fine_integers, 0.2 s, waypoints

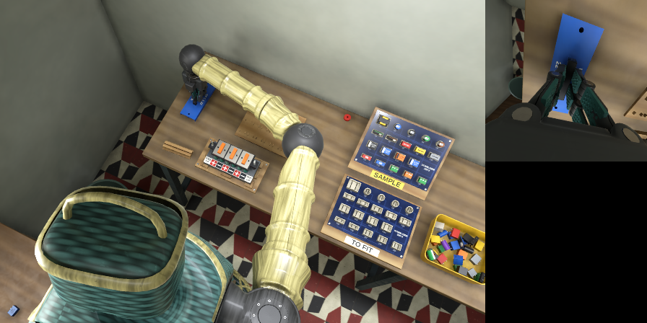R 767 248 846, 0 -1 -100, -13 -99 1, 13. Base. Camera 64 -168 2269, 33 11 -94, 34 -94 1
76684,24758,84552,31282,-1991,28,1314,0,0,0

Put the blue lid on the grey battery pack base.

76684,24758,85152,31348,-1995,-30,0,7,0,5
